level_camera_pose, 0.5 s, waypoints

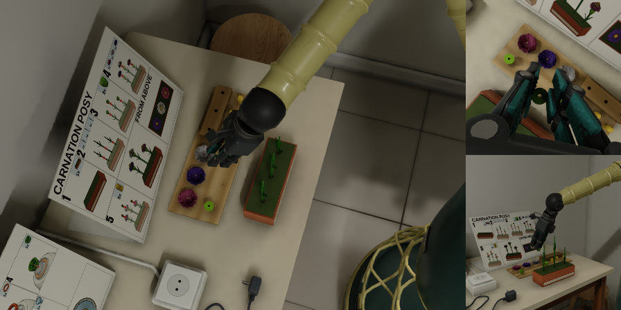R -84 1236 533, -43 90 -4, -9 0 100, 20. Base. Camera 1382, -4 92 40, 100 4 0
R479809383457590496491500600020 B500500500

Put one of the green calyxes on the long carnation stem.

R494785385459591509521499598000
